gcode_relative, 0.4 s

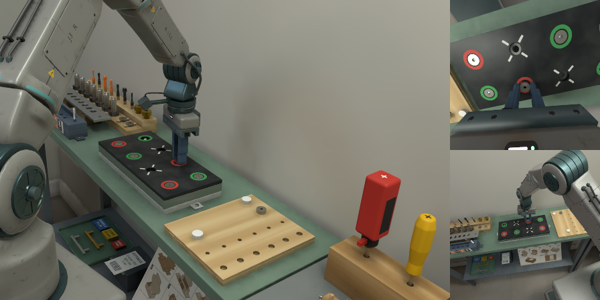R 589 186 61, 0 0 -100, 37 93 0, 21. Base. Camera -146 -526 552, 72 56 -42, 64 -77 6

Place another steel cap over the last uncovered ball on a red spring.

G91 G1 X0.2 Y0.3 Z-3.6 A0.0 B0.0 C-12.7 S12.0
